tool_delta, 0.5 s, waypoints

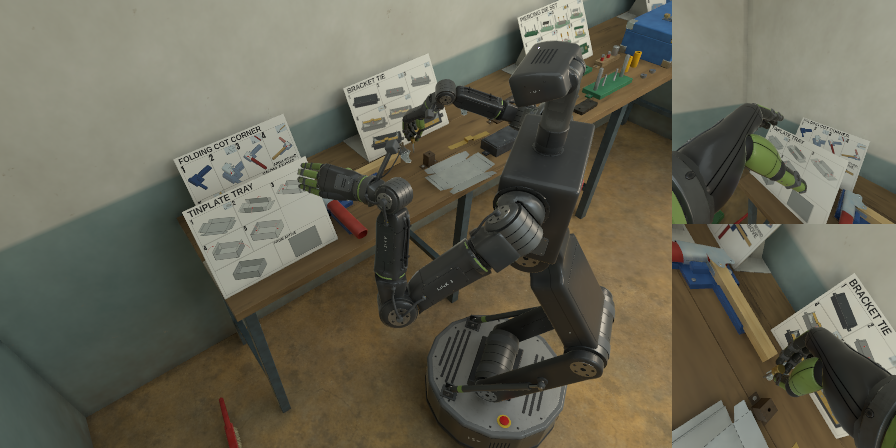R 186 1021 1453, 1 100 1, -89 0 46, 7, tips 14 34 124, 21 59 126, 4 54 125, -13 51 122, -28 53 109. L -91 724 907, -31 55 78, 90 43 5, 96, tips 15 12 123, 21 -106 124, 4 -106 125, -13 -107 122, -28 -104 102. Base. Camera 1172, -7 70 71, 100 9 0

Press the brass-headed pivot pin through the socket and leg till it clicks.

R600583487499500500493t502512496i499491497m500497499r500500500l500500500 L499500499500500500500 B500500500
